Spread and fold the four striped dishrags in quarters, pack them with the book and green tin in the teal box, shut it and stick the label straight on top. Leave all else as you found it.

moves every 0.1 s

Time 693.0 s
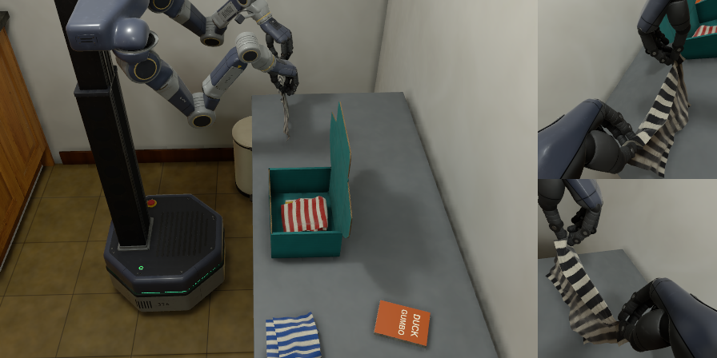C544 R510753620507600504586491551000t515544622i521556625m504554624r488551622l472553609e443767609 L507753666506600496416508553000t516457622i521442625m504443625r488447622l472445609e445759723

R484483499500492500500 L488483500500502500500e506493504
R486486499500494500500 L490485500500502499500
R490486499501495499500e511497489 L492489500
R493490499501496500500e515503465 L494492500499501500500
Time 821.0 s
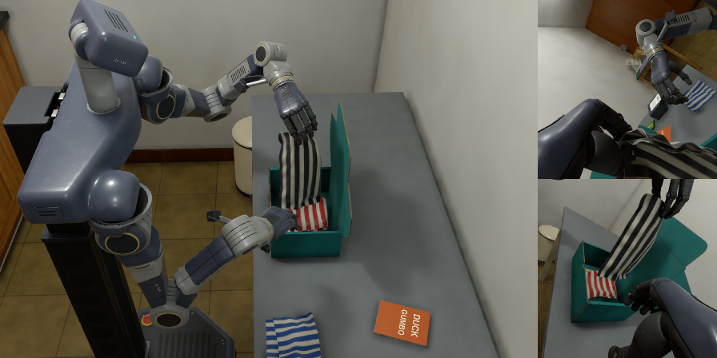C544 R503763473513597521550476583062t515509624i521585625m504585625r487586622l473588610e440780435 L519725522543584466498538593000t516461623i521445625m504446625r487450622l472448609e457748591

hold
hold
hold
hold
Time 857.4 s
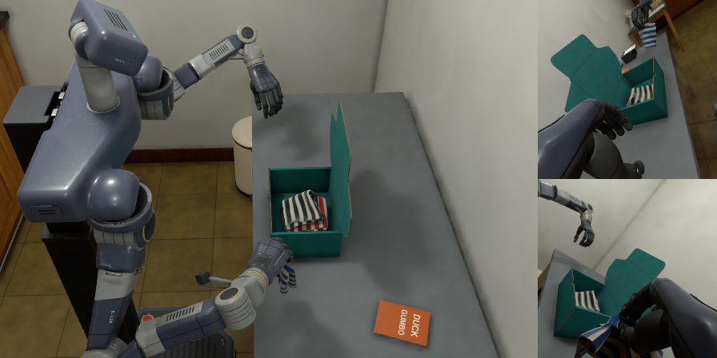C544 R501760455526579556532438572001t515539623i522555625m505555625r487550622l472551609e414765388 L495763604509598481457521588047t515484625i521423626m504422625r487422622l472420609e420742603

R489497513
R487496516
R485495519
R484495522
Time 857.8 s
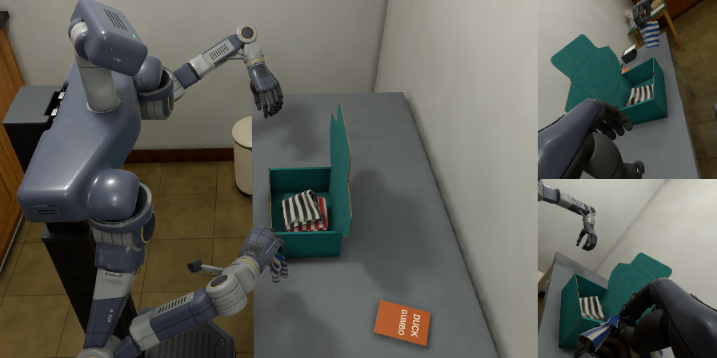C544 R496759463526579556532438572001t515539623i522555625m505555625r487550622l472551609e411766390 L494763604509598481457521588047t515484625i521423626m504422625r487422622l472420609e420742603

R484495525
R484495528e502500499
R484495530
R486495530
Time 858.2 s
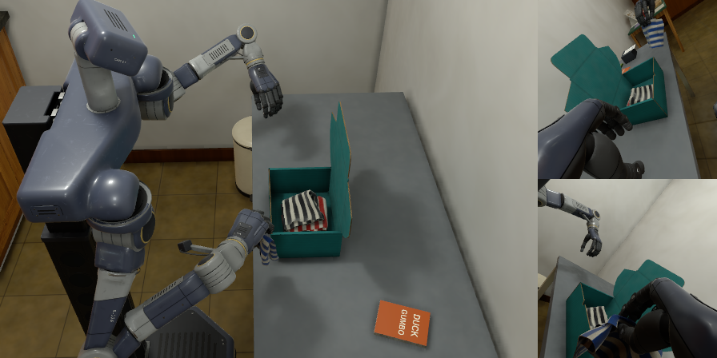C544 R489757475525579556532438572001t515539623i522555625m505555625r487550622l472551609e411766390 L494763604509598481457521588047t515484625i521423626m504422625r487422622l472420609e420743603

R489494530
R491495531500499500500
R493496531
R495496531
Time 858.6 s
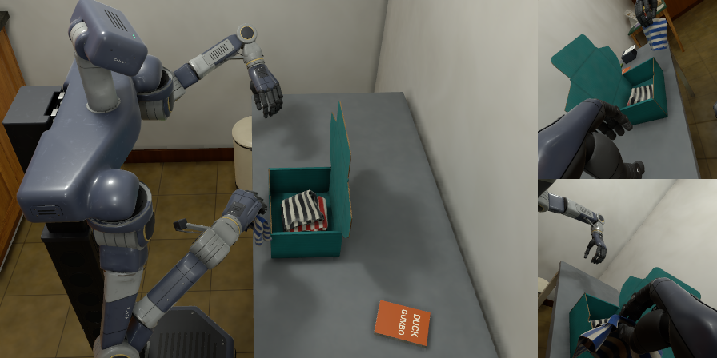C544 R486755490525579556531439572001t515539623i522555625m505555625r487550622l472551609e419772397 L495763604509598481457521588047t515484625i521423626m504422625r487422622l472420609e420743603

R497495531500499501500
R500495531499498501500
R501496530498498500500
R501497529497497501500
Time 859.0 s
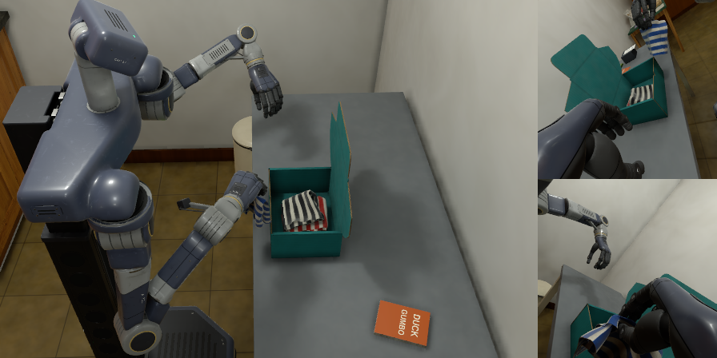C544 R486753504523580556530440574001t515539623i522555625m505555625r487550622l472551609e423780422 L495763604509598481457521588047t515484625i521423626m504422625r487422622l472420609e420743603

R502498528497496501500e491500584
R502496529497496501500e500492566
R506495530496495501500
R508495534496493501500
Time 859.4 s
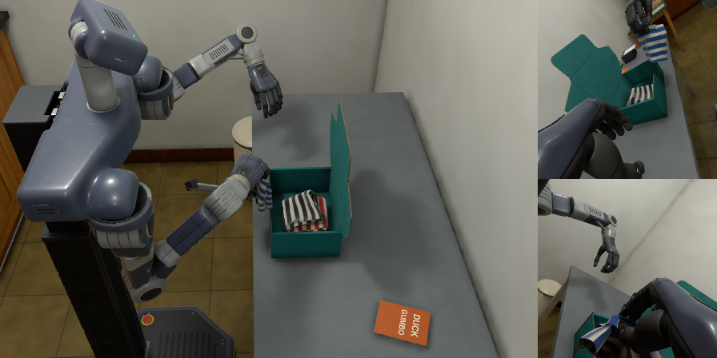C544 R487752518517584552526445579001t515539623i522555625m505555625r487550622l472551609e423778455 L494763604509598481457521588047t515484625i521423626m504422625r487422622l472420609e420743603

R508495535495492501500
R509495533494493502500
R510496528493493501500
R511497524493493501500
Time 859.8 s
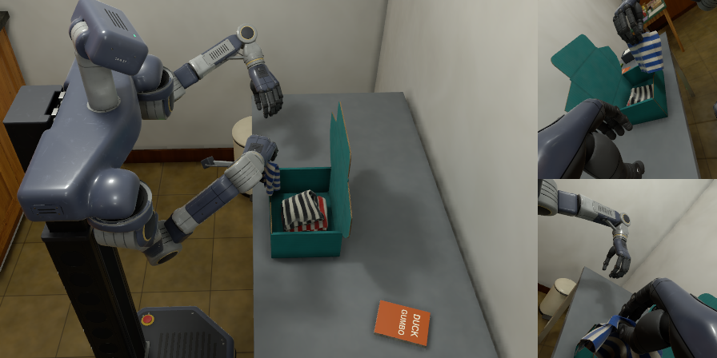C544 R492751532509589545518454587001t515539623i522555625m505555625r487550622l472551609e431769474 L495764604509598481457521588047t515484625i521423626m504422625r487422622l472420609e420743603

R513498519493493501500
R515499516493493500500e520479522
R520502514493493500500
R524504514492493500500
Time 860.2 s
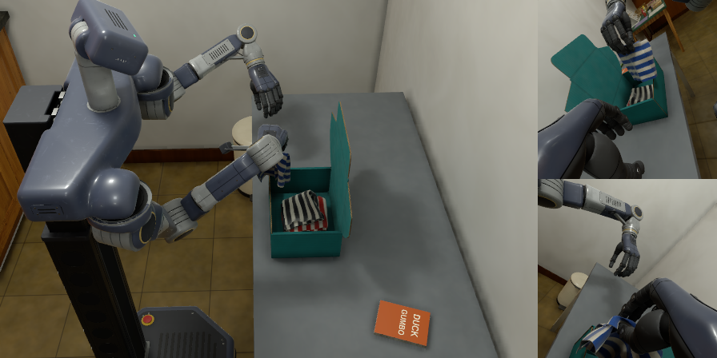C544 R499751540503594535508465593001t515539623i522555625m505555624r487550622l472551609e441760484 L494763604509598481457521588047t515484625i521423626m504422625r487422622l472420609e420743603

R528506512491493500500
R530506510491494500500
R529507508491494500500
R526507506492494499500
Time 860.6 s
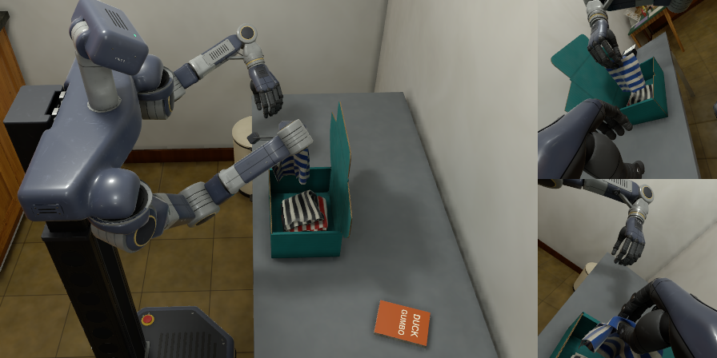C544 R513755545499598521498479598000t515539623i522555625m505555624r487550622l472551609e455749487 L495763604509598481457521588047t515484625i521423626m504422625r487422622l472420609e420743603

R522506504494495499500
R519505502495497499500
R515504501495497499500
R511502501496498500500
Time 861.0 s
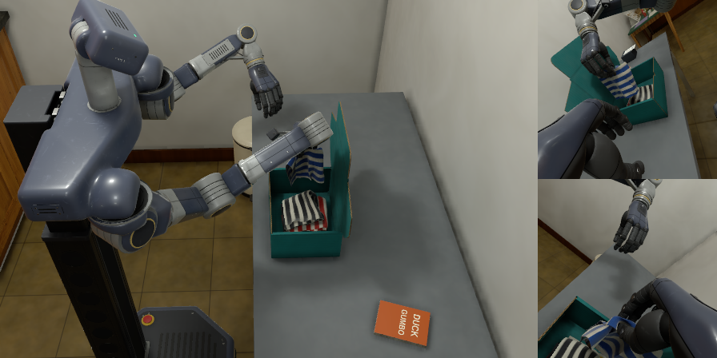C544 R522758546499599512492488599000t515539623i522555625m505555624r487550622l472551609e464742487 L495763604509598481457521588047t515484625i521423626m504422625r487422622l472420609e419743603

R506500500499499500500
R501500499
hold
hold
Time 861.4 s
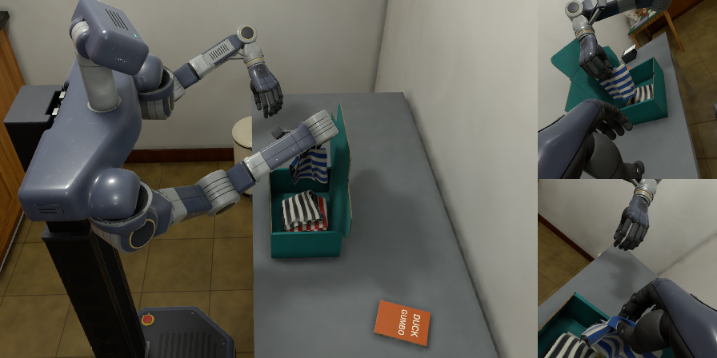C544 R524758546499599511491489599000t515539623i522555625m505555624r487550622l472551609e466740487 L495763604509598481457521588047t515484625i521423626m504422625r487422622l472420609e419743603

hold
hold
hold
hold
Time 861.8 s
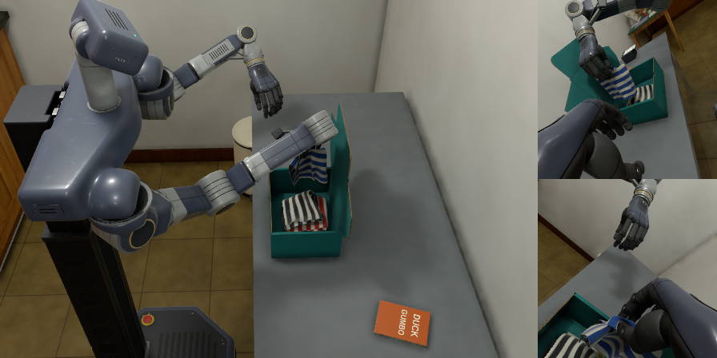C544 R524758546499599511491489599000t515539623i522555625m505555624r487550622l472551609e466740487 L495763604509598481457521588047t515484625i521423626m504422625r487422622l472420609e419743603

hold
hold
hold
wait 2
R499499496
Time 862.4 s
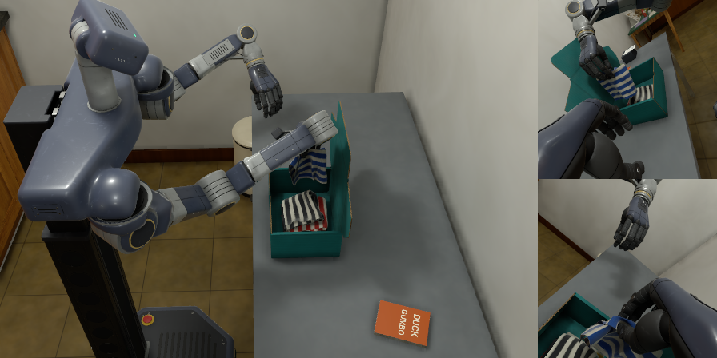C544 R523758546499599511491489599000t515539623i522555625m505555624r487550622l472551609e466740487 L495763604509598481457521588047t515484625i521423626m504422625r487422622l472420609e419743603

R499499493499501500500
R499499490499502500500e497502501
R499500489500503499500
R499501487500503499500
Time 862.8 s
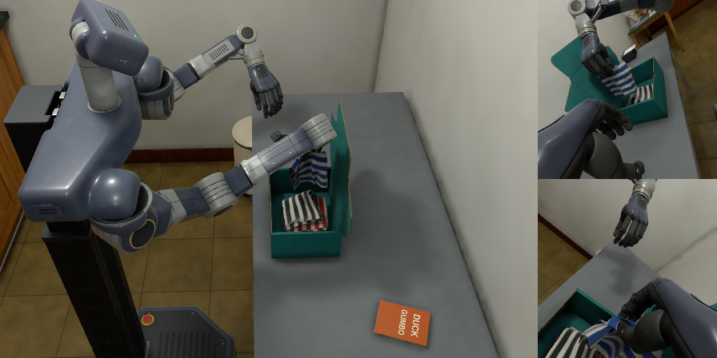C544 R524758542500599510494490599000t515539623i522555625m505555624r487550622l472551609e465742487 L495763604509598481457521588047t515484625i521423626m504422625r487422622l472420609e419743603

R499501485500503500500
R500501483500503500500
R499503482499503500500
R499505482499504500500 L499499499
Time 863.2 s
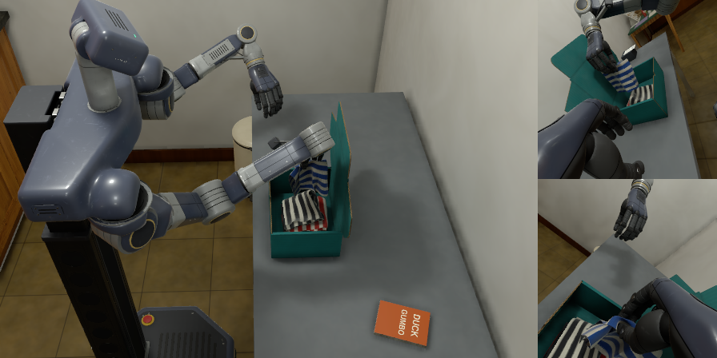C544 R524760535500600509499491600000t515539623i522555625m505555624r487550622l472551609e463746485 L495763604509598481457521588047t515484625i521423626m504422625r487422622l472420609e420743603

R499506483499504500500
R499505485499503500500
R500506486499503500500
R500509488500504500500
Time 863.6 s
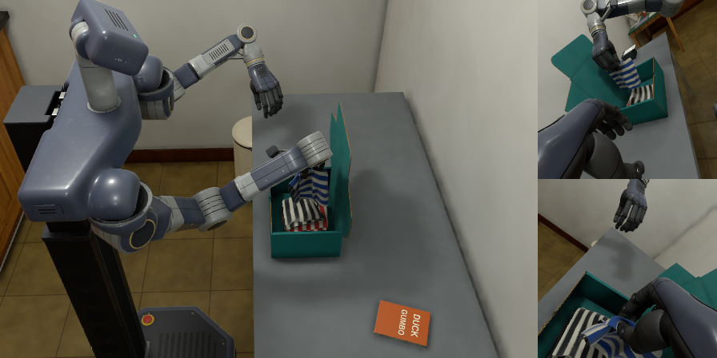C544 R524763529501600508505492600000t515539623i522555625m505555624r487550622l472551609e462750483 L494763604509598481457521588047t515484625i521423626m504422625r487422622l472420609e420743603

R499512489500503500500
R499514490499503500500
R499517490499503500500
R499518492499503500500e492508496
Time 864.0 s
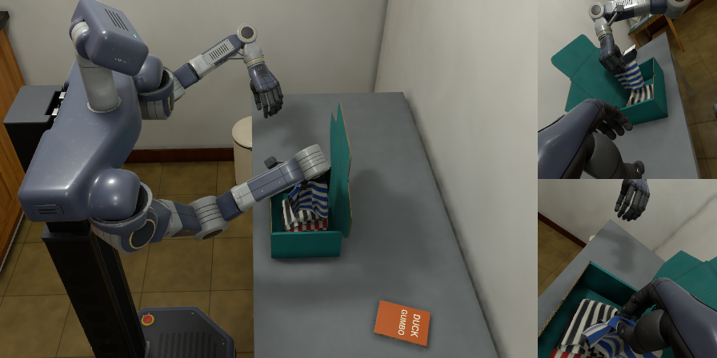C544 R524770525501600507509493599000t515539623i522555625m505555624r487550622l472551609e459755480 L495763604509598481457521588047t515484625i521423626m504422625r487422622l472420609e420743603

R499517495e493506497
R499515499499502500500e495505498
R499512503499503500500
R499510510498503500500
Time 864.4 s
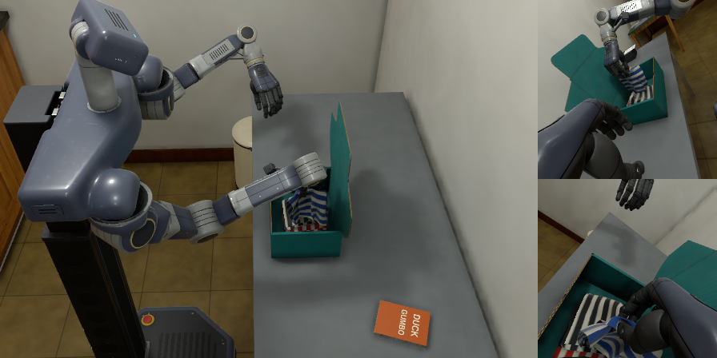C544 R524777525501600506513494599000t515539623i522555625m505555624r487549622l472551609e456758479 L495763604509598481457521588047t515484625i521423626m504422625r487422622l472420609e420743603

R499508515498502500500
R498508517498501500500
R498508517
R499509516499501500500
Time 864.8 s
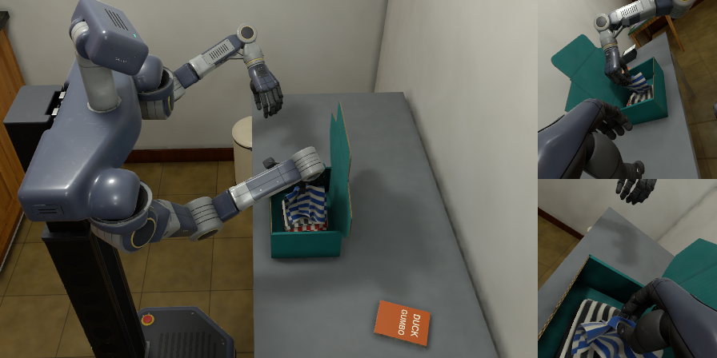C544 R524781533500600503515497599000t515539623i522555625m505555624r487549622l472551609e456756480 L494763604509598481457521588047t515484625i521423626m504422625r487422622l472420609e420743603

R499510514499501500500
R498510513499500500500
R498510513499500499500
R499511512498500499500
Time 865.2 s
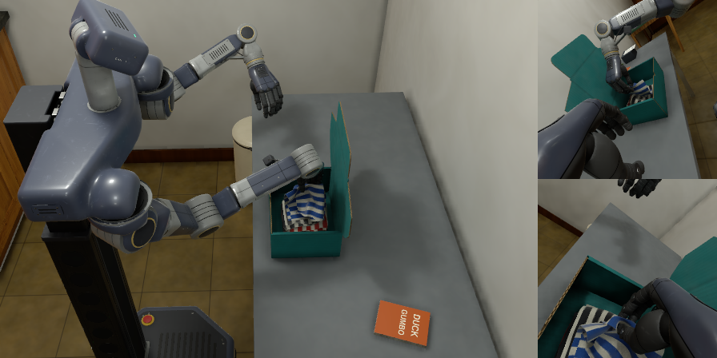C544 R524786539500600500515500599000t515539623i522555625m505555624r487549622l472551609e456755481 L495763604509598481457521588047t515484625i521423626m504422625r487422622l472420609e420743603

R499512510498500500500
R499511508
R499509507499500500500
R499508505
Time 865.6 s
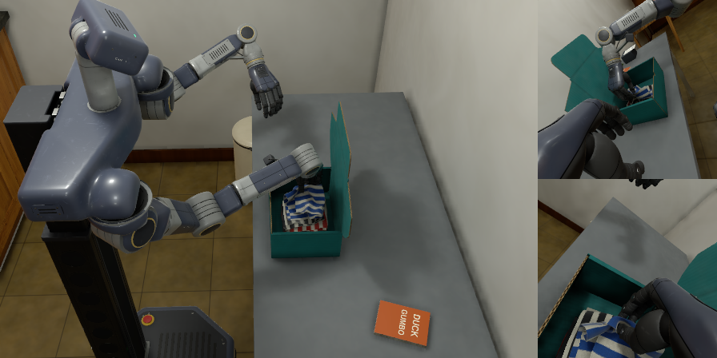C544 R524791543500600498515502599000t515539623i522555625m505555624r487549622l472551609e457754482 L495763604509598481457521588047t515484625i521423626m504422625r487422622l472420609e420743603

R499507504499500500500
R499505502
R499503501
hold
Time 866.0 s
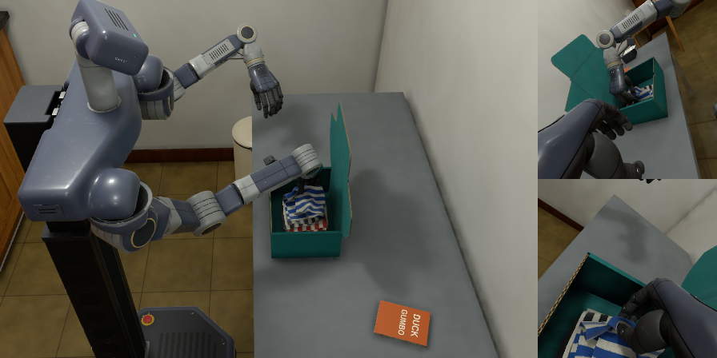C544 R524793545500600497515503599000t515539623i522555625m505555624r487549622l472551609e458754482 L495763604509598481457521588047t515484625i521423626m504422625r487422622l472420609e420743603

hold
hold
R499499499499500500500
R499500500
R499501500499500500500
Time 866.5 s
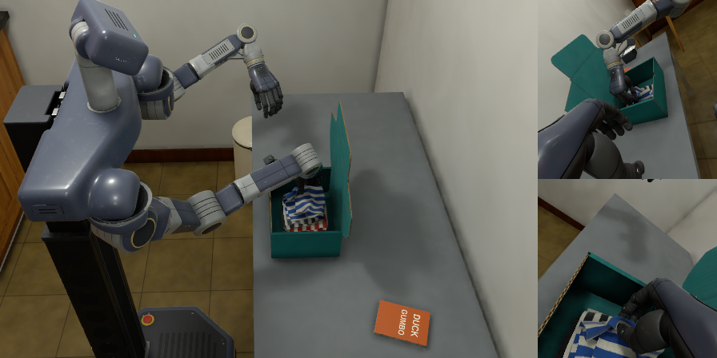C544 R524793545500600496515504599000t515539623i522555625m505555624r487549622l472551609e458753482 L495763604509598481457521588047t515484625i521423626m504422625r487422622l472420609e420743603

R499503500497500500500
R499504501496499501500
R499505501495499501500
R499505501495499501500t502514495
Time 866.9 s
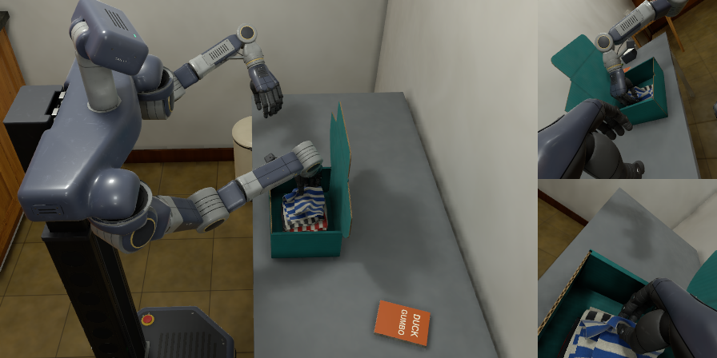C544 R524796545498599490514510598000t515539623i522555625m505555624r487549622l472551609e460751483 L495763604509598481457521588047t515484625i521423626m504422625r487422622l472420609e420743603

R499505501495499501500
R499504500495500500500
R499503500496500500500
R499501500t501509497i499493498m500499500r500502500l500503500
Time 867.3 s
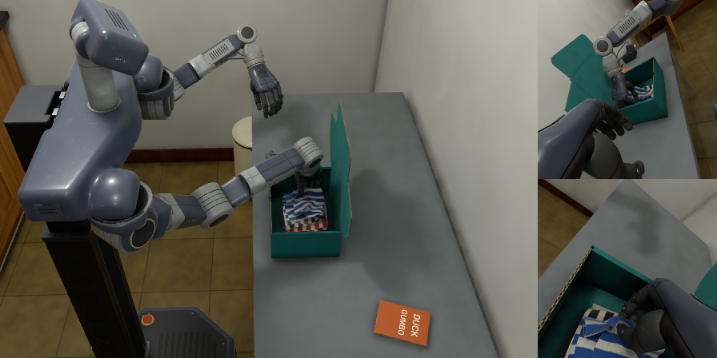C544 R524798546498598482513518598001t515539623i522555625m505555624r487549622l472551609e462748484 L495763604509598481457521588047t515484625i521423626m504422625r487422622l472420609e420743603

Rt501501499i499500499m500503500r500508500l500506500
Rt500495501i499505500m499505501r500511500l500510500
Rt500494501i500506500m499505501l500508500
Rt500493501i500506500l500506500
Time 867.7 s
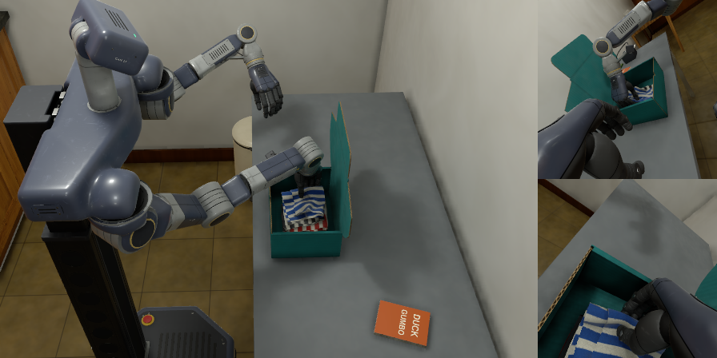C544 R524798546497598482513518597008t515536624i521559625m504559625r487559622l472560609e462748484 L495763604509598481457521588047t515484625i521423626m504422625r487422622l472420609e420743603

Rt500497501i500502500
hold
Rt500498500i500502500m500503500r500504500l500504500
R499499498
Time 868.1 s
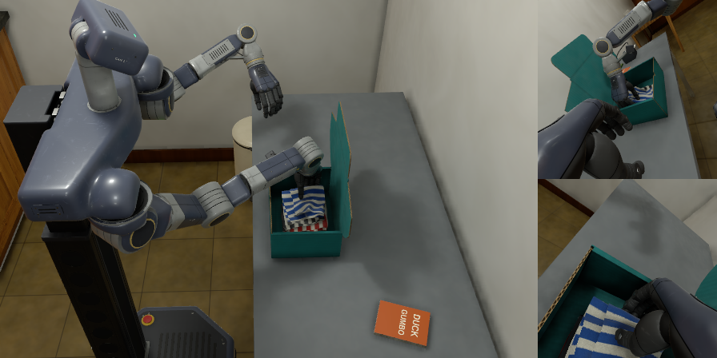C544 R524798546497598482513518597016t515531625i521562625m504562626r487563622l472565609e462748484 L495763604509598481457521588047t515484625i521423626m504422625r487422622l472420609e420743603

Rt500498500i500503500m500503500
R499499498t500496500i500504500m500504500r500504500l501504500
R499498498r500503500
R499496498t500496500i500503500m500503500r500503500l500503500
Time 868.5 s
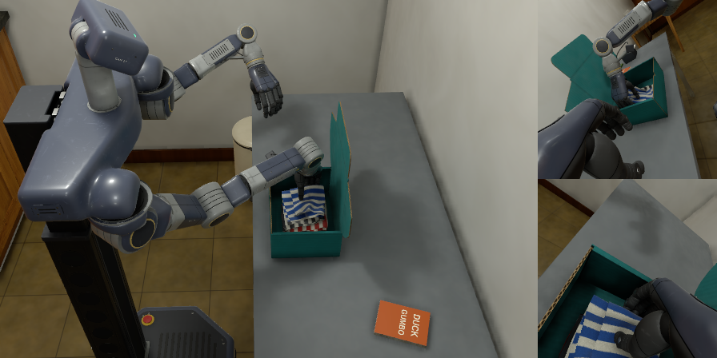C544 R524798545497598482513518597024t514528625i521566625m504566626r487567622l473569609e462748484 L495763604509598481457521588047t515484625i521423626m504422625r487422622l472420609e420743603

R499494498i500502500l500502500
R499491500
R498488501
R498486502
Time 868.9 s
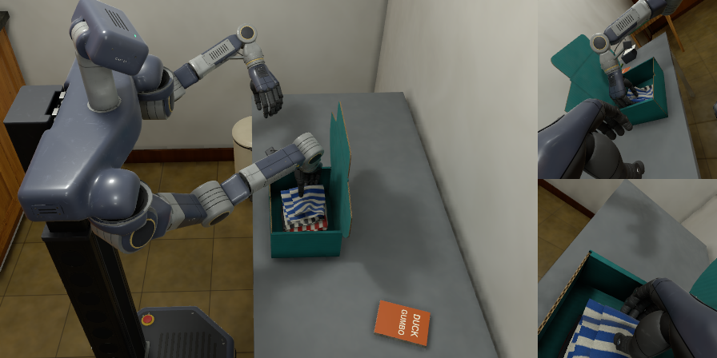C544 R523794546497598482513518597027t514526625i521568625m503567626r487568622l473570609e462747485 L495763604509598481457521588047t515484625i521423626m504422625r487422622l472420609e420743603

R499484502t501499500i500501500m501502500r500501500l500501500
R499481502
R499481500
R499488499
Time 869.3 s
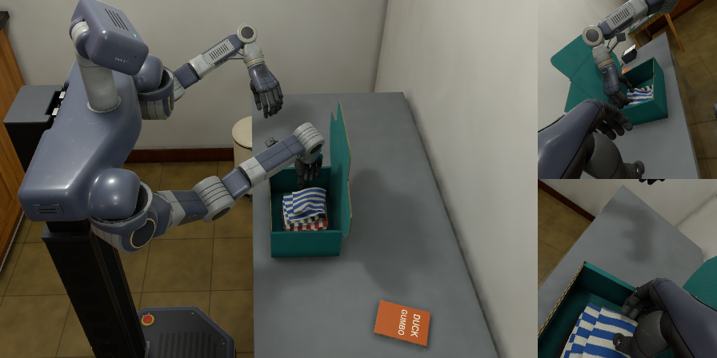C544 R524786547498598482513518598029t515525625i521569625m504569626r487569622l473571609e463745486 L494763604509598481457521588047t515484625i521423626m504422625r487422622l472420609e420743603

hold
R499499499
hold
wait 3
R498494498502500500500t500498500i500501500m500501500r500502500l500501500e497498503
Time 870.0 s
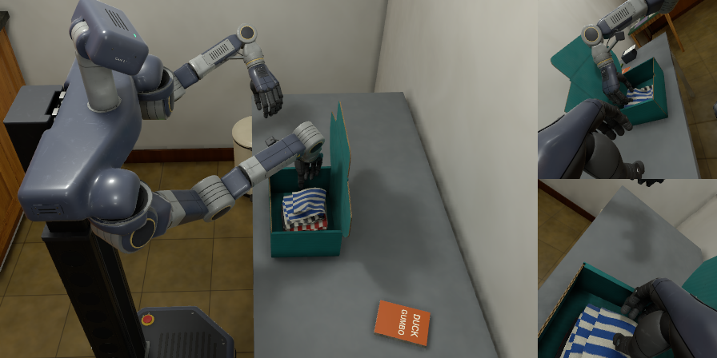C544 R524786547497598483513518598029t515525625i521569625m504569626r487569622l473571609e463744486 L495763604509598481457521588047t515484625i521423626m504422625r487422622l472420609e420743603

R498487498504500499500t500496500i500504500m500503500r500504500l500504500
R497480497506500499500
R496476495507501499500t500497500i500503500m500503500r500503500l500503500
R495476493507501499500t500496500i500503500m500504500r500503500l500504500
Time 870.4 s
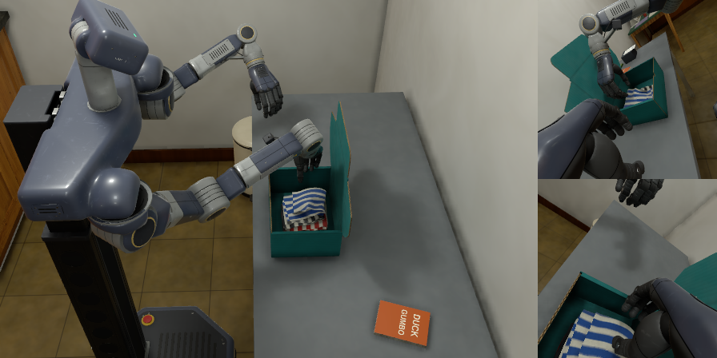C544 R523777546499600492514508599037t515521625i521573625m504573626r487574622l473575609e460746487 L494763604509598481457521588047t515484625i521423626m504422625r487422622l472420609e419743603

R493478492507501499500i500503500l500503500
R493480490507502499500t500496500i500503500m500503500r500503500l500503500
R491482487506502499500t500497500i500503500m500503500r500503500l500503500
R490484483506502499500t500497500i500503500r500503500l500503500
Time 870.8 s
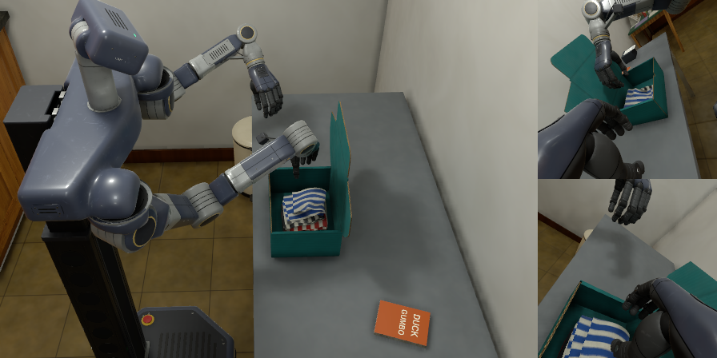C544 R519768542501600502517497599045t515517625i521577625m504577626r487577622l472580609e456750486 L495763604509598481457521588047t515484625i521423626m504422625r487422622l472420609e420743603

R489486479505502500500t500497500i500503500m500503500r500503500l500503500
R487487477504502500500
R487489476504503500500t500498500i500502500m500502500r500502500l500502500
R489493480503502500500e490508497
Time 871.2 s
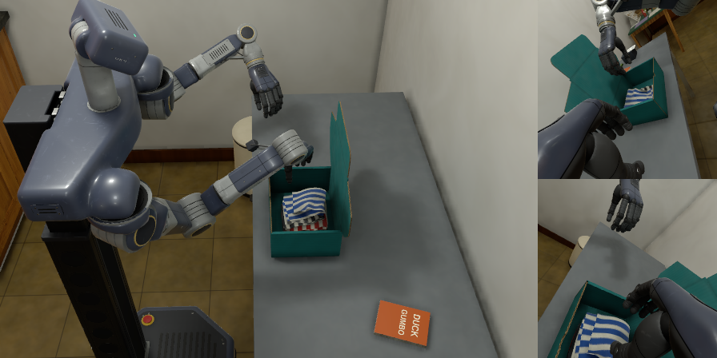C544 R514763532502600509521490597050t515514625i521579625m504580626r487580622l472582609e451756483 L494763604509598481457521588047t515484625i521423626m504422625r487422622l472420609e420743603

R492496485502501500500t500499500
R496498492
hold
hold
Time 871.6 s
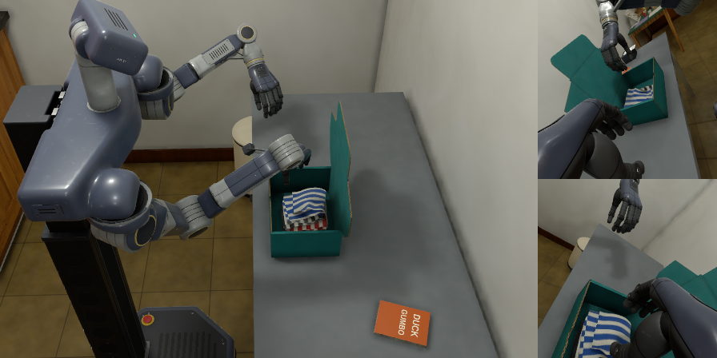C544 R513763530502599511521489597051t515514625i521580625m504580626r487580622l472583609e449758483 L495763604509598481457521588047t515484625i521423626m504422625r487422622l472420609e420743603

B500499501
B503494510
R499499498 B510483525
B517472542
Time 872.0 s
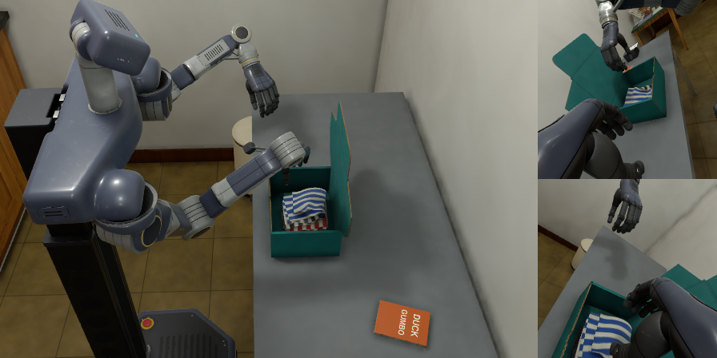C544 R513763532502599510516490598051t515514625i521580625m504580626r487580622l472583609e451758481 L490764605510598481453521585047t515484625i521423626m504422625r487422622l472420609e417743601

R502500495500501500500 B522463554
B524458562
B525458563
B523461559
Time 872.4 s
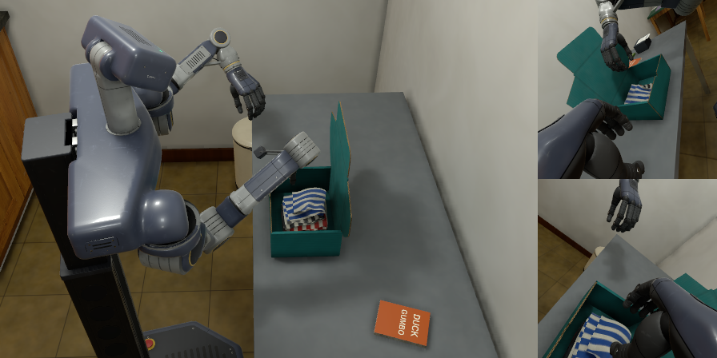C544 R516763532500599511498489599051t515514625i521580625m504580626r487580622l472583609e462758473 L479763600513598484437520575047t515484625i521423626m504422625r487422622l472420609e408743584

B520468550
B514477536
B507489518
hold
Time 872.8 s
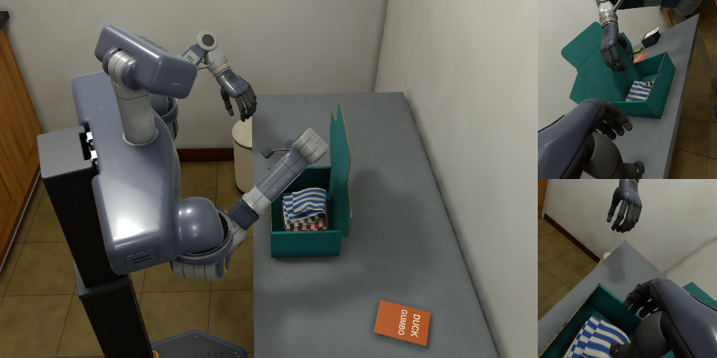C544 R516763534499599510489490599051t515514625i521580625m504580626r487580622l472583609e470757469 L474763598514598486431520569047t515484625i521423626m504422625r487422622l472420609e403743573

hold
hold
hold
hold
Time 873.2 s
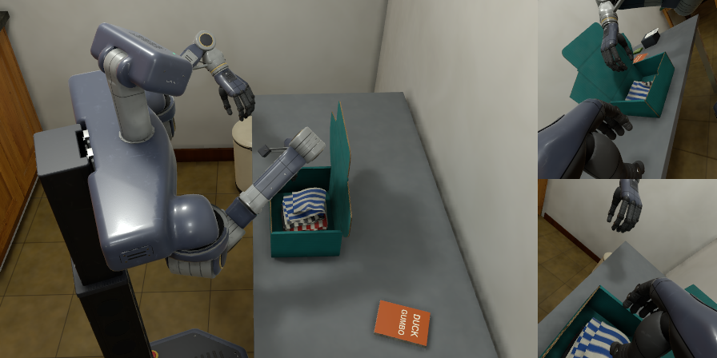C544 R515763535499599510489490599051t515514625i521580625m504580626r487580622l472583609e470758469 L473763599515598485431521569047t515484625i521423626m504422625r487422622l472420609e403743574

R501499498t500499500i500501500
Rt500492500i500510499m500505499r500502500 L499499499
Rt500476499i500527495m500517498r500511499l500505499
R498500499t500462491i500535490m500535491r500525496l498518494
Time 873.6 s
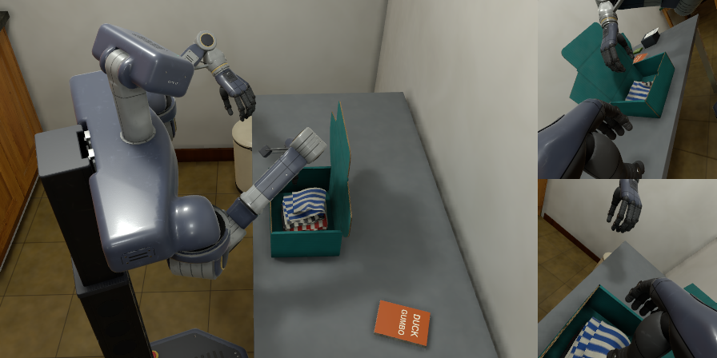C544 R515763535499599510489490599083t515497625i521599623m504592624r487587621l472586609e470757469 L474763599515598485431521569047t515484625i521423626m504422625r487422622l472420609e403742574

Rt499464486i500537483m500542485r501536490l498529487
Rt498474484i500524486m500529487r501534487l498532479
R500499498t500487489m500515492r501522489l499522482
Ri500504497m500506495r500512493l499512488
